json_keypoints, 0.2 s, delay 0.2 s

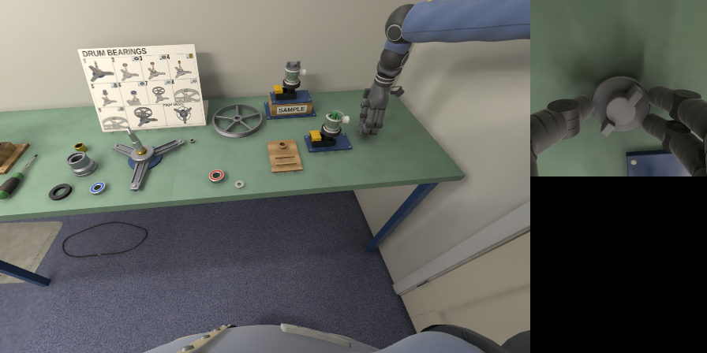R 864 -403 36, 0 1 -100, -100 4 1, 48, tips 0 -35 177, 15 36 178, -15 34 178. Base. Camera 135 -7 603, 64 0 -77, 0 -100 0
{"arm": {"points": [864.7, -404.0, 155.9, 898.2, -404.6, 35.7, 830.0, -402.0, 36.1], "thumb": [0.0, -35.4, 176.6], "index": [15.2, 36.4, 178.1], "middle": [-15.2, 34.5, 178.0]}, "base": [0.0, 0.0, 0.000]}

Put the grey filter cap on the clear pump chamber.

{"arm": {"points": [852.8, -374.3, 232.3, 878.8, -368.3, 112.2, 826.0, -378.3, 112.3], "thumb": [0.0, -24.4, 174.1], "index": [15.2, 26.8, 176.4], "middle": [-15.2, 26.5, 176.5]}}
